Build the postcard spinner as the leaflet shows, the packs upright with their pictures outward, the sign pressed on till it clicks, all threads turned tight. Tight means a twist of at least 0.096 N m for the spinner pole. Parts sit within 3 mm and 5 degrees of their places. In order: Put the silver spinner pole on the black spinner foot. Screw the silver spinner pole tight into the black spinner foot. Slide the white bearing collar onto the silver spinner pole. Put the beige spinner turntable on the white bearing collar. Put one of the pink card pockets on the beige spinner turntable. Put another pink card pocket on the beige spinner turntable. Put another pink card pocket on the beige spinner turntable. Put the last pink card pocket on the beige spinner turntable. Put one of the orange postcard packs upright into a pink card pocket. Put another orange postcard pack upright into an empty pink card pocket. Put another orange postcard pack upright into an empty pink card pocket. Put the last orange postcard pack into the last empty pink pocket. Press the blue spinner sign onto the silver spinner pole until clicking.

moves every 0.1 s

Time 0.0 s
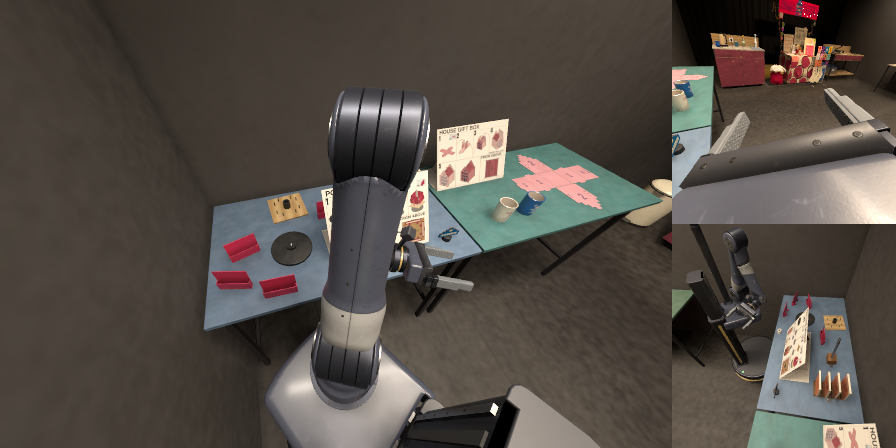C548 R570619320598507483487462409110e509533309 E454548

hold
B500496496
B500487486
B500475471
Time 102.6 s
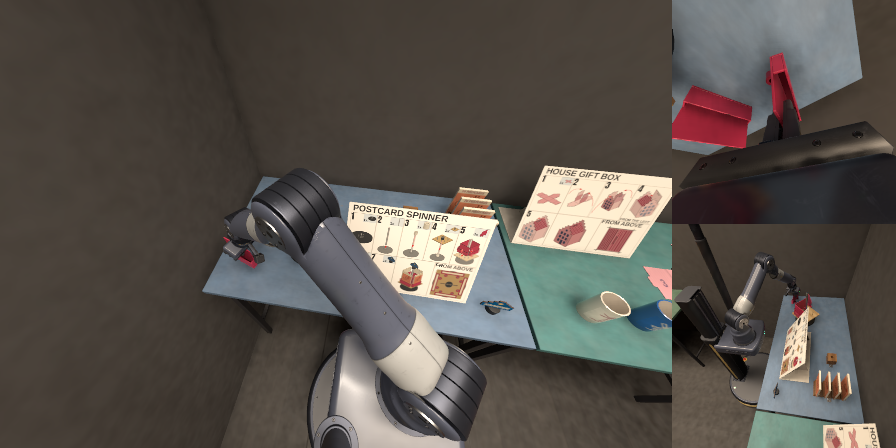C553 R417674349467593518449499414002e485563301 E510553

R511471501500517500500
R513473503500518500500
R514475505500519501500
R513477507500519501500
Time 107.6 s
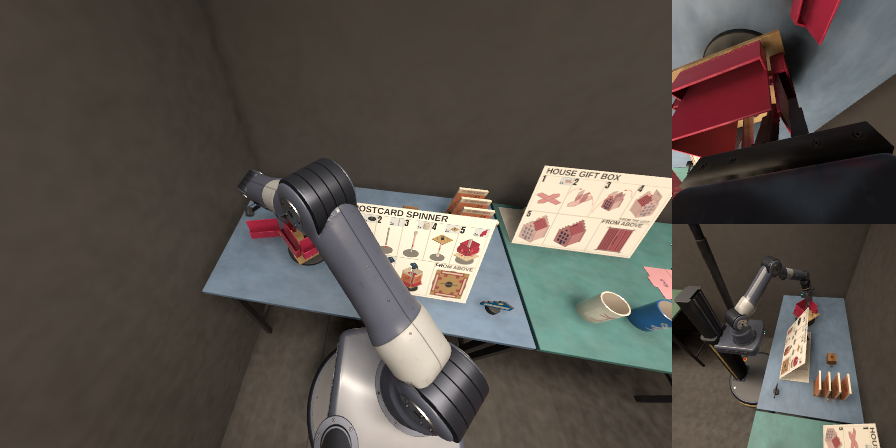C553 R460665378532591525443497582021e491566311 E510553

hold
hold
hold
R499495498
R496487496
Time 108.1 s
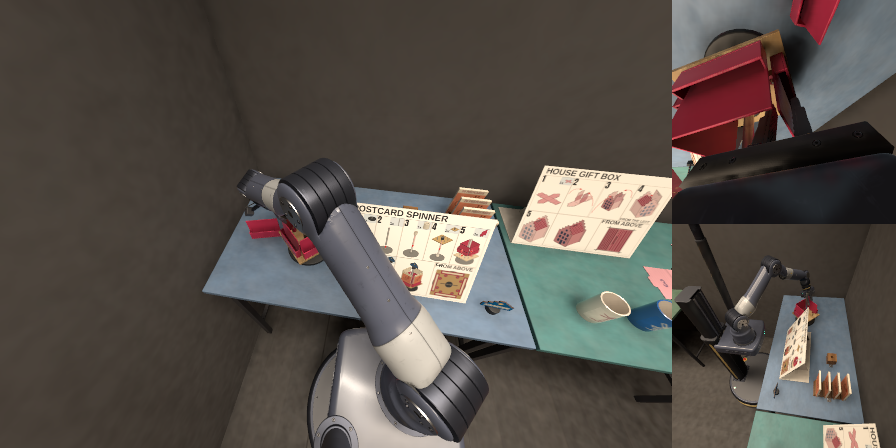C553 R460664378532591525443497582022e491565310 E510553

R494480494
R493476493
R492475491
R492473488
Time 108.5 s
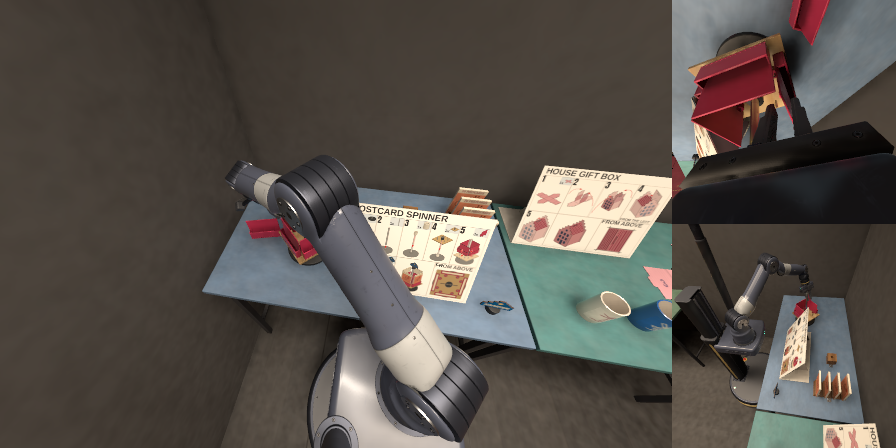C553 R456653375531591525443497582022e491561307 E510553

R494476484
R497481479
R499486478
R499489482
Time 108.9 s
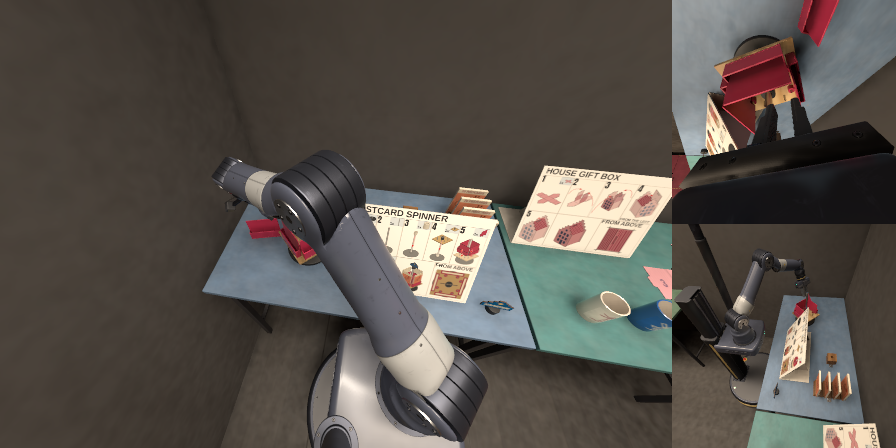C553 R454646367531591526443497582022e493555301 E510553

R499494489
hold
hold
hold
B502504500
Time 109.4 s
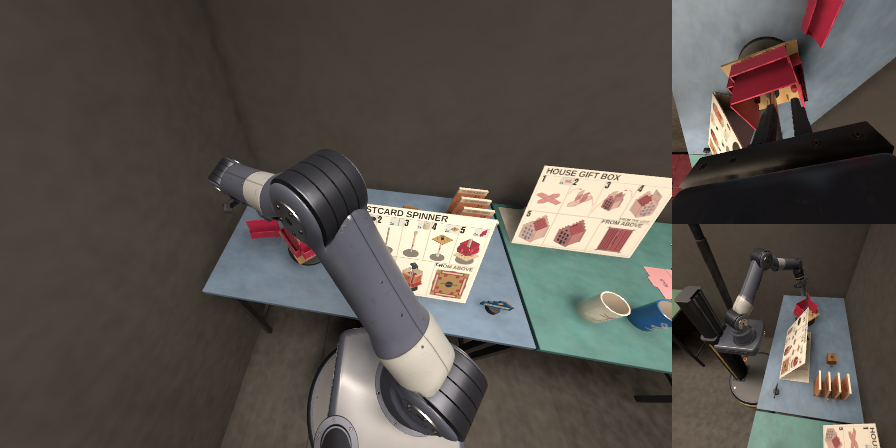C553 R454645365532591525443497582022e493554299 E510553

B506513500
B509521500
B509522500
B505513501
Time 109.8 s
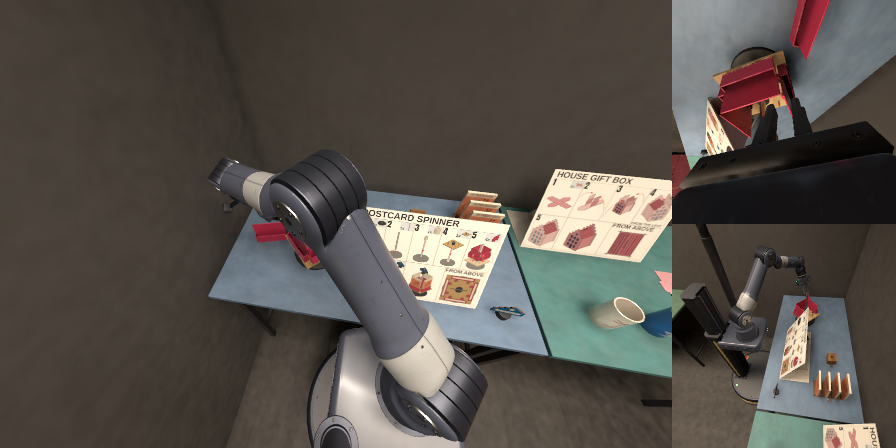C553 R454645365532591525443497582022e494554298 E510553

hold
hold
hold
hold
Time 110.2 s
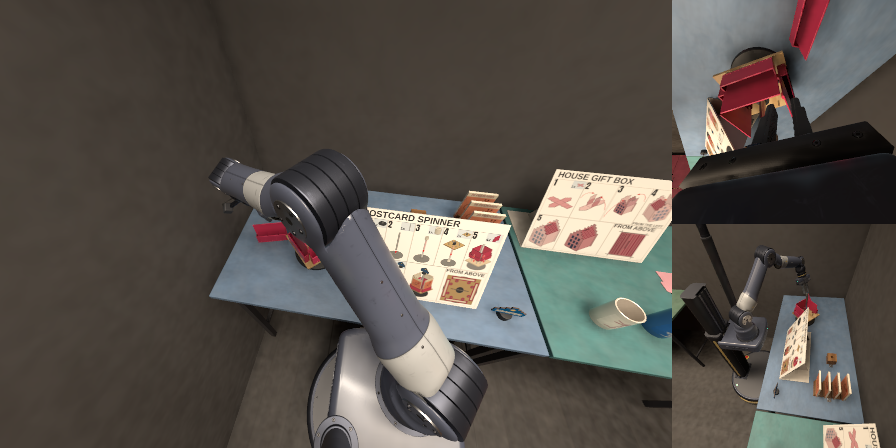C553 R454645365532591525443497582022e493554299 E510553

hold
R501499499
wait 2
R500500500499502503500
R498501501499503506500
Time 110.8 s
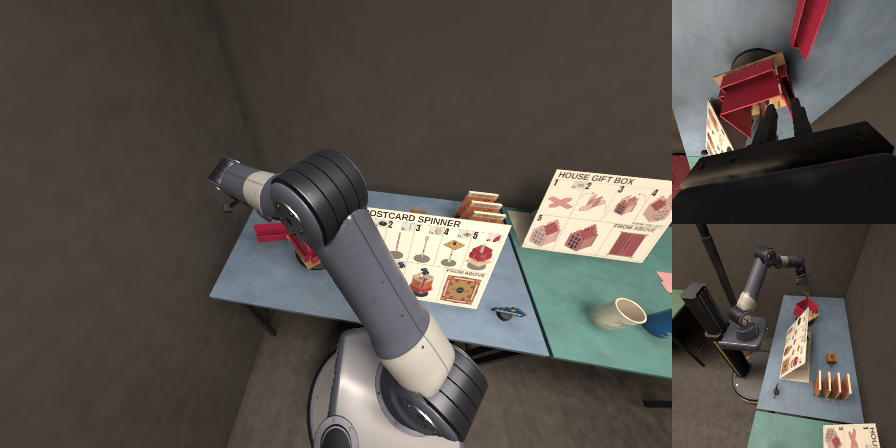C553 R454645365530592524444496583022e493554299 E510553

R497502502498505510500
R495503501497506512500
R493503502496507514500
R492504503495508515500
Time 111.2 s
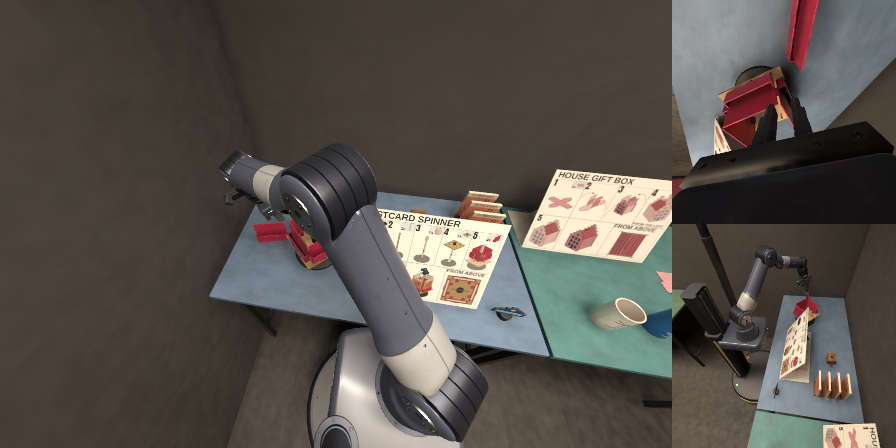C553 R451647366516597518453491588022e496553301 E510553

R492505504495509515500
R492506504495509514500
R492507504494509514500
R493509506494508515500
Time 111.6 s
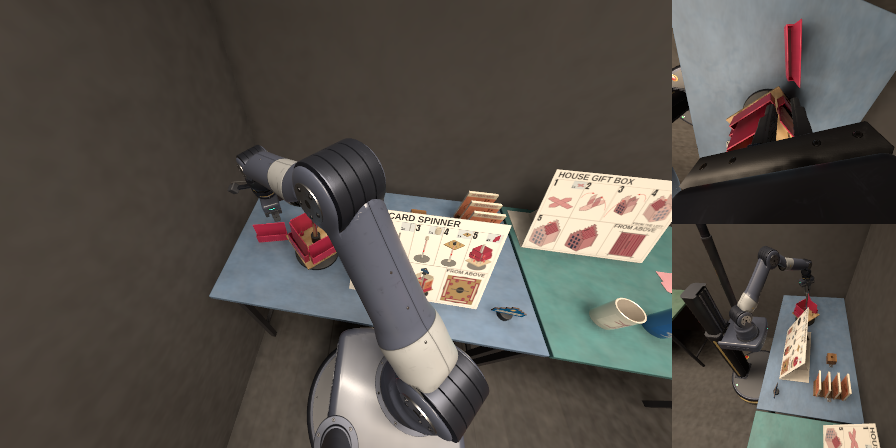C553 R447650368497600509467490594022e499554305 E510553

R494513508494508515500
R495516509494509514500
R497521513494509514500
R499524516494508514500
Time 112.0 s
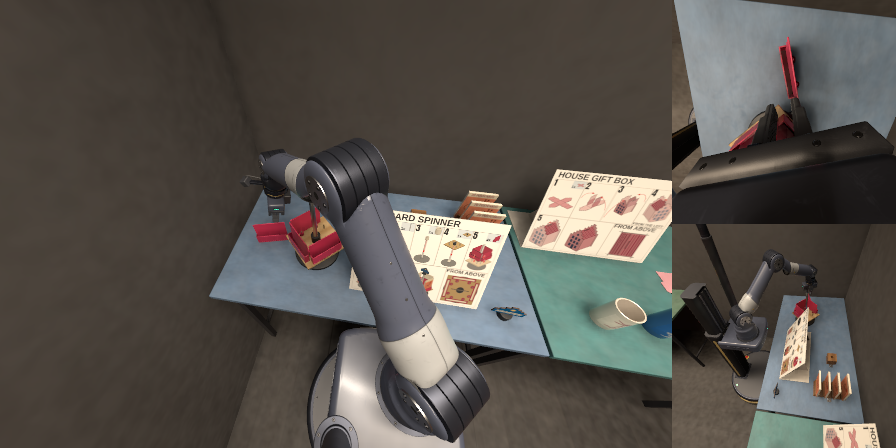C553 R445657373477597502482494598022e502558311 E510553

R499522515494505512500
R498517512495504509500
R498510507496503506500
R499505503497501504500
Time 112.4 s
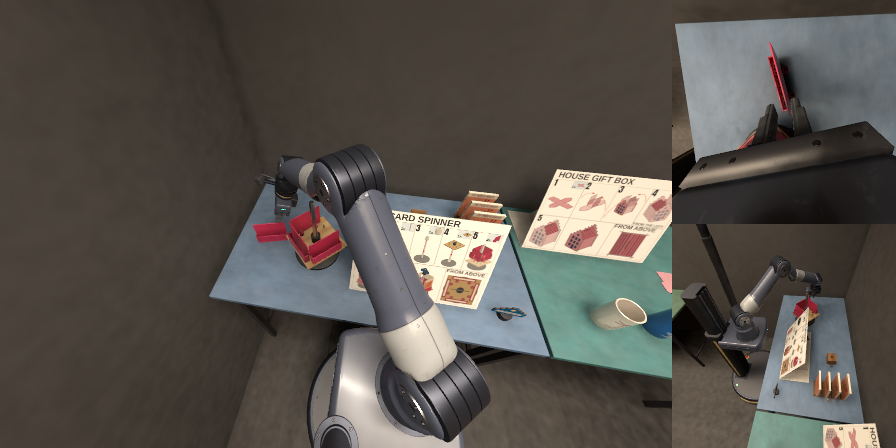C553 R444665378463593496489500599022e503565319 E510553

hold
R501500499
hold
hold
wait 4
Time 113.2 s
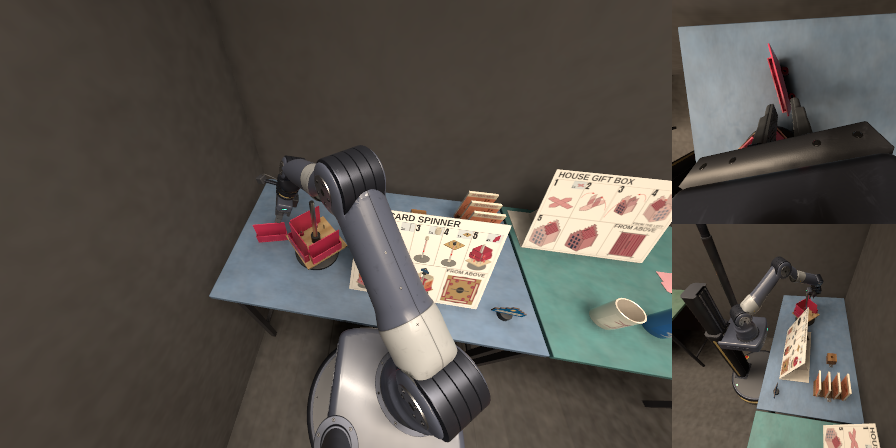C553 R444665379462592495489501599022e503566320 E510553

R500499498
hold
hold
hold
R496510498
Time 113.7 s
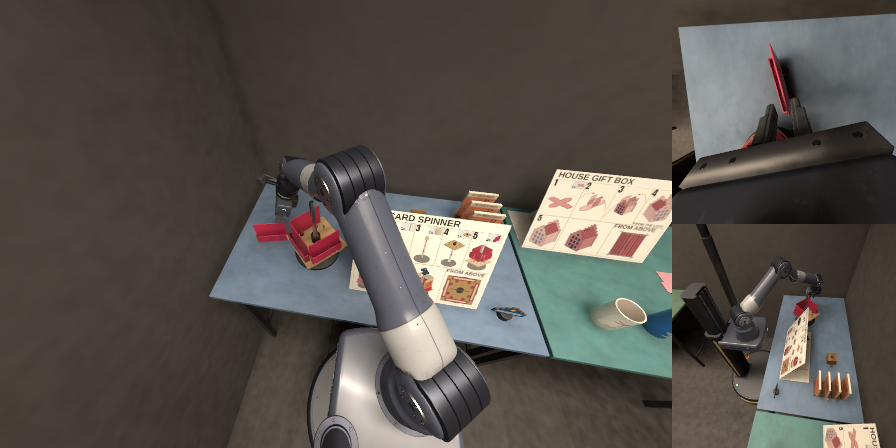C553 R443666378462592495489501599022e503566320 E510553

R492522498
R489528497
R489527498
R490524498
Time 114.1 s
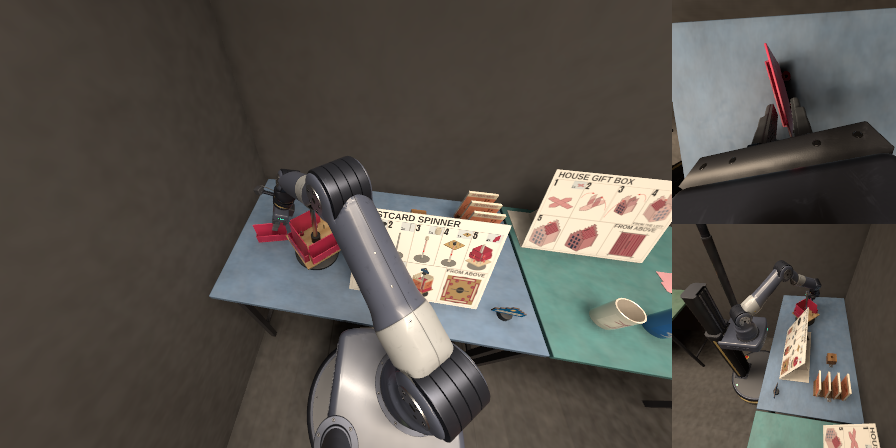C553 R438678378462592495489501599022e499573322 E510553

R492520499
R496511498
hold
hold
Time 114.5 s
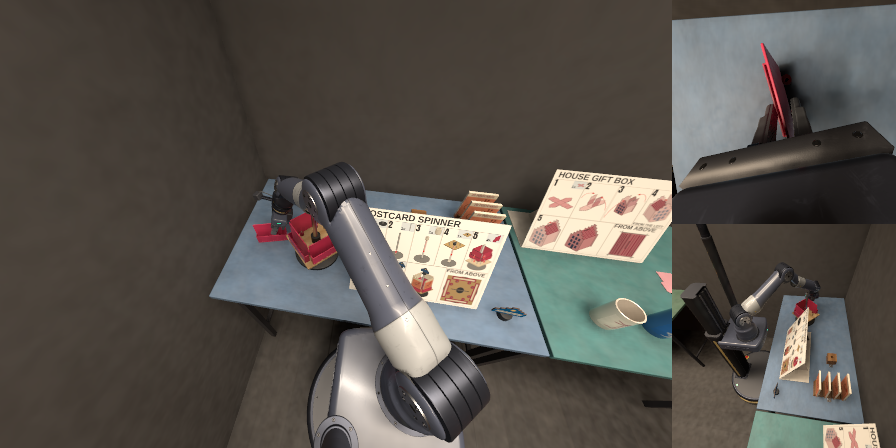C553 R437682377462592495489501599022e497577323 E510553

hold
R501499500500500500478
hold
hold
hold
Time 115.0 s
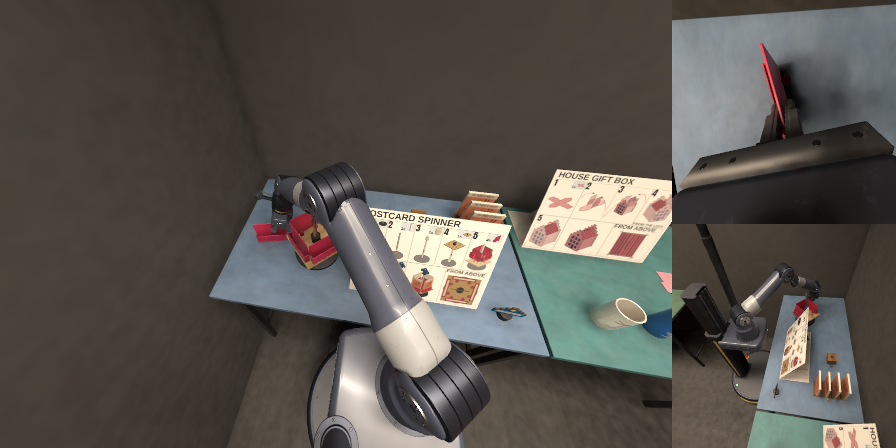C553 R437682377462592495489501599003e497577324 E510553

hold
hold
R501497499
R501489499500499500500
R500478499500496500500
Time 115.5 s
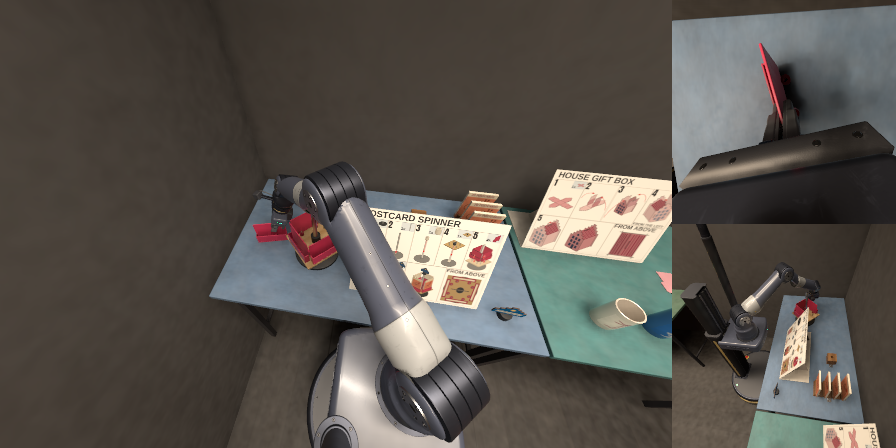C553 R437681377462592495488501599002e497576323 E510553

R500467499499491501500
R501461499499486501500
R505456502499483501500
R510455505499482500500
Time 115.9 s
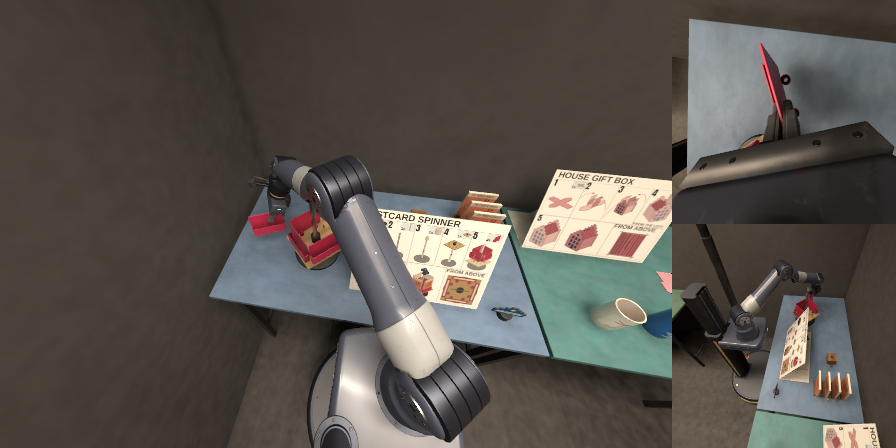C553 R437665378463592487470502595002e500572322 E510553

R516456509500482501500
R522460510500482501500
R527464511500482501500
R530467512501481501500
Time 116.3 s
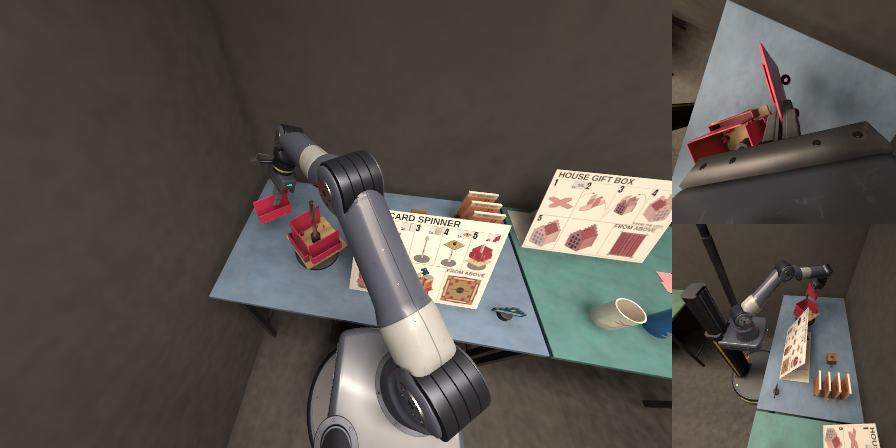C553 R444649382466592478448501585002e505571324 E510553

R531473511501482501500
R533477511501482500500
R535481510502482500500
R535483509502482500500
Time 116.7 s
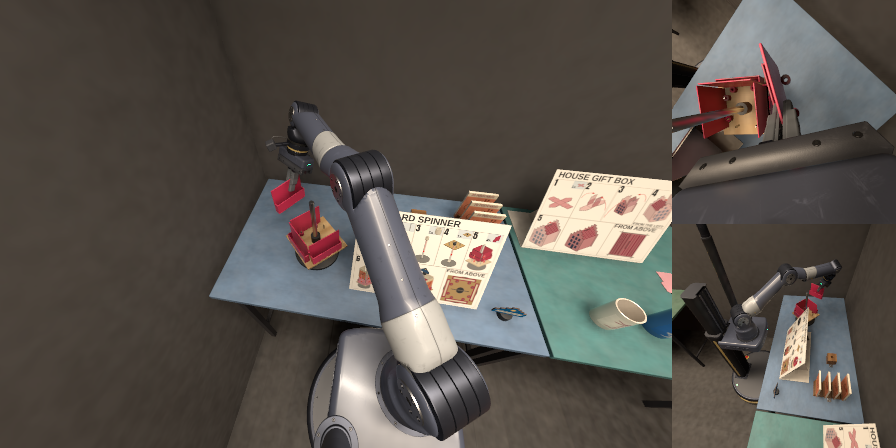C553 R460637388473592471424499565002e510573328 E510553

R535487507501482500500
R535492505501482500500
R534495503501482500500
R533498501501482500500
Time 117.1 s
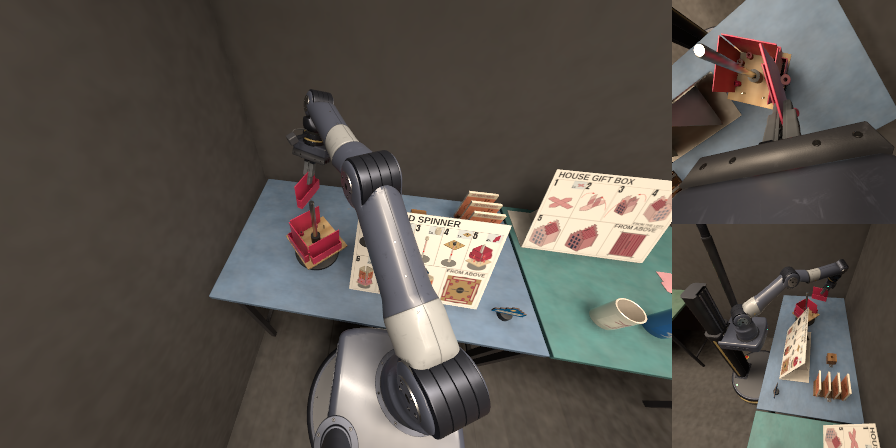C553 R475633391481592466410497543002e515575331 E510553

R531503498501481499500
R529507495501481499500
R525511491501482499500
R521513489501482499500
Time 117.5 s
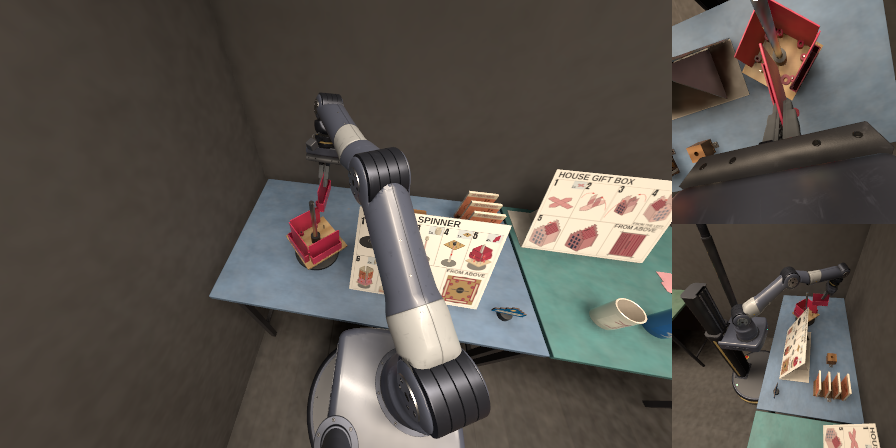C553 R487637389492593464401497516002e518573330 E510553

R516515487501482499500
R511517486501482499500
R507518485500482499500
R505516485500482499500
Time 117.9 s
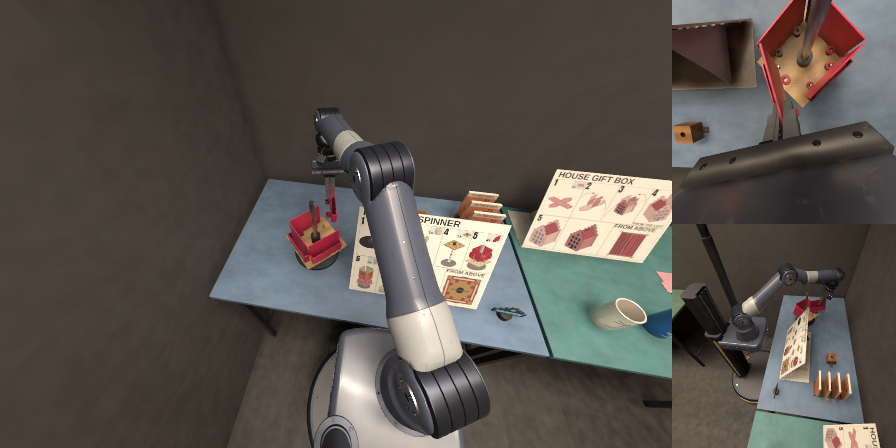C553 R492644384503593464401498489002e517568327 E510553

R503516486500482499500
R501515486500482499500
R499514486500482499500
R499513487500483499500
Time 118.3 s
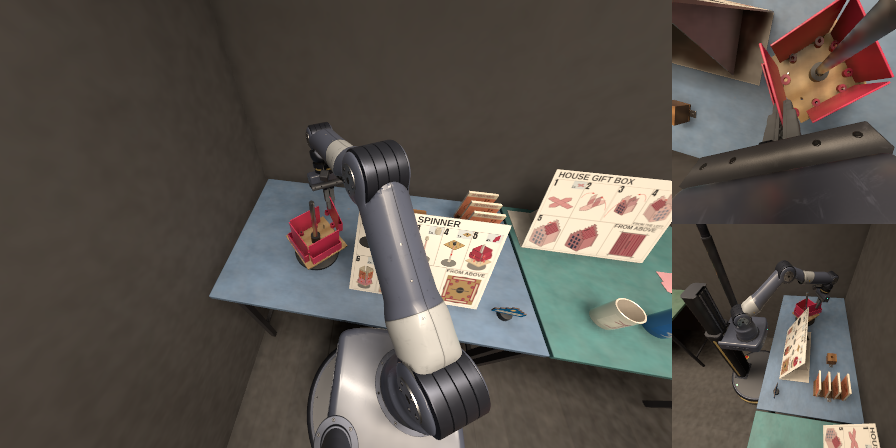C553 R492652378514593466407500462002e514566325 E510553

R498511490499485499500
R499509493499488500500
R500505495500491500500
R500502497500495500500
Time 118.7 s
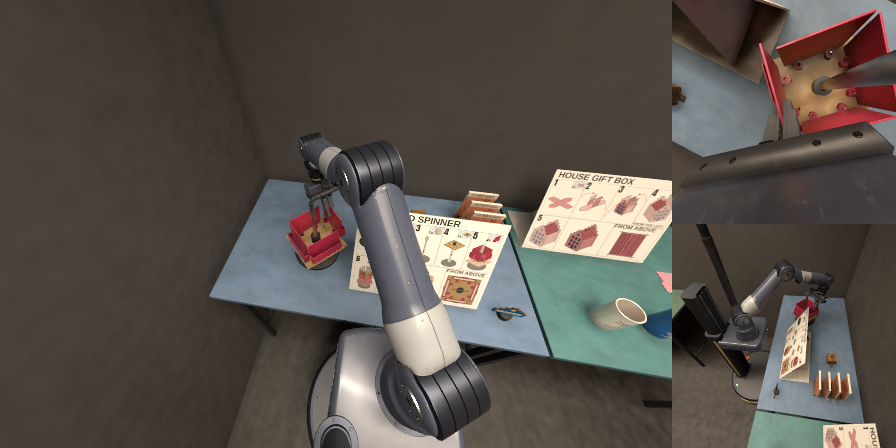C553 R491656375520593468416500445002e511566323 E510553

R500500498500498500500
hold
R501499499
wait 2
R498502497
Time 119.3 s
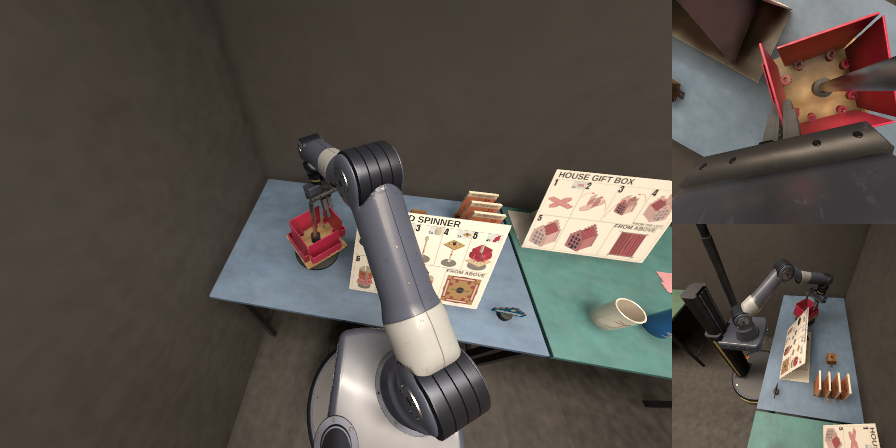C553 R491657375521593469417500444002e511566323 E510553

R496505496500500499500
R496506497
R499507498
R500509498
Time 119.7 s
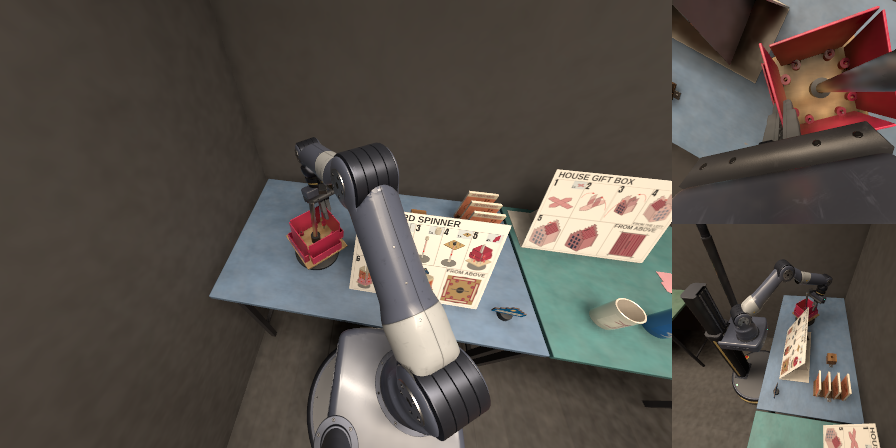C553 R490660374522592468417501444002e510567324 E510553

R501511499
R501511499
R501510499
R500506499
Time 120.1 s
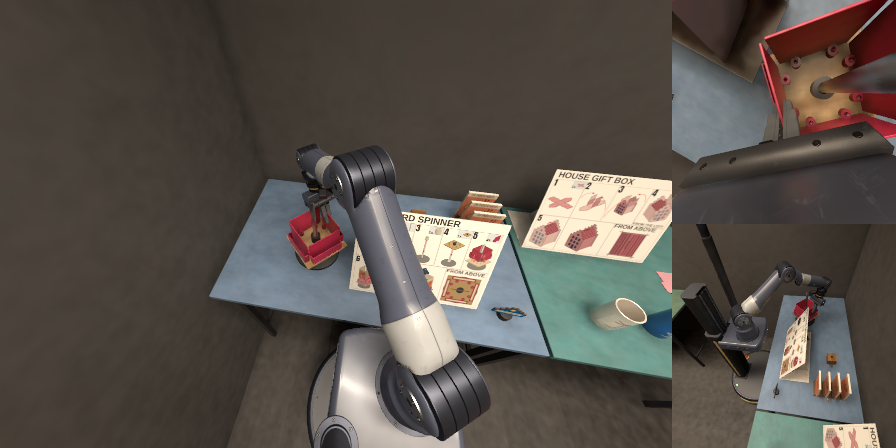C553 R490665374522592468417500444002e509569325 E510553

hold
hold
hold
R501500499500500500526
hold
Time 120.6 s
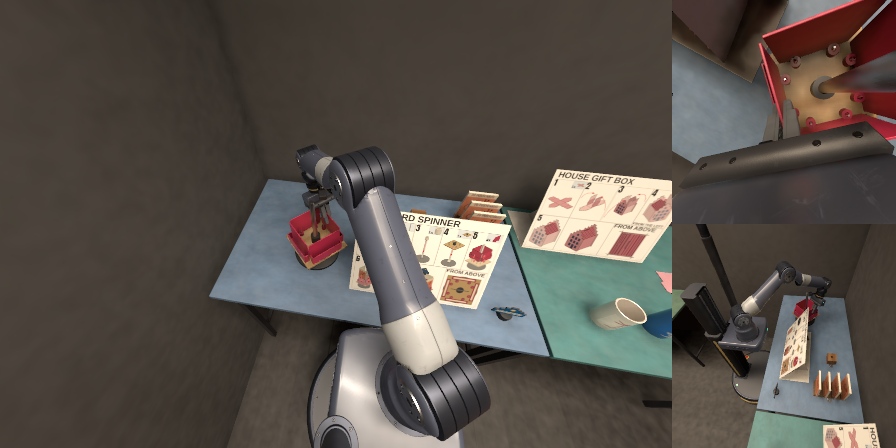C553 R490665374522592468417501444007e509570325 E510553

hold
hold
hold
hold
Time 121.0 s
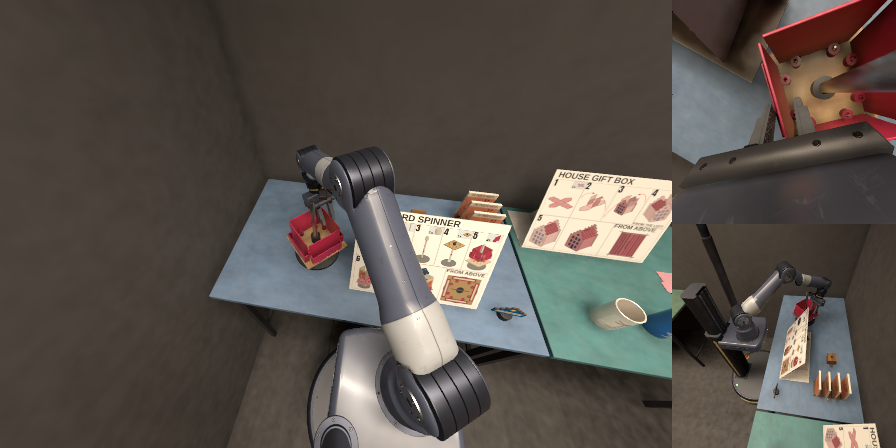C553 R490665374522592468417501444028e509570325 E510553

R499493501
R497483504
R495474507
R494470509
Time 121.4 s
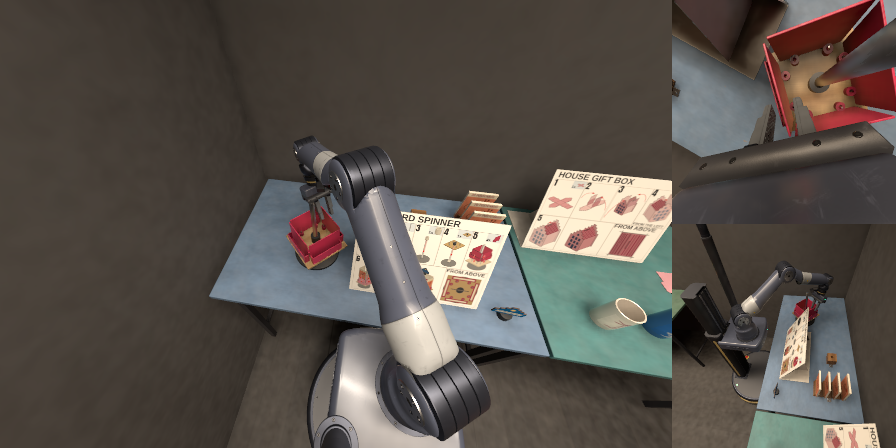C553 R488657377522592468417501444028e509569325 E510553

R503471509503498501500
R520474508508494501500
R537477506512491501500
R548482504513489501500
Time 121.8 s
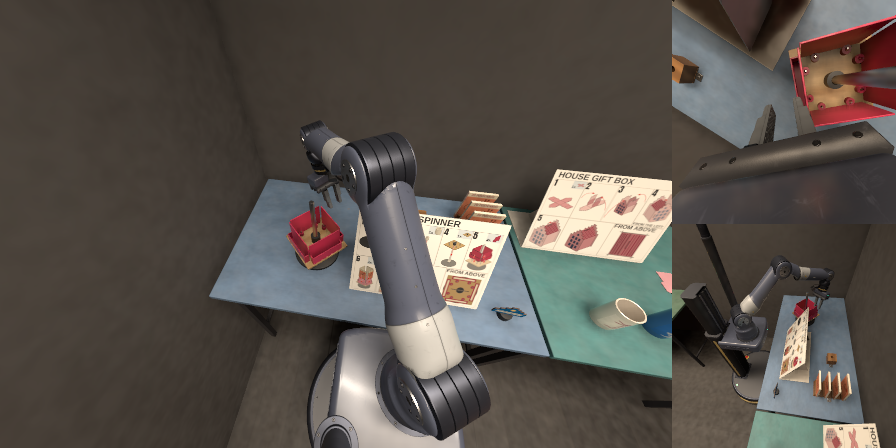C553 R498647381523596483423507436028e514560320 E510553

R554485503512488500500
R555488502511489500500
R556490501510489500500
R556491501509489499500
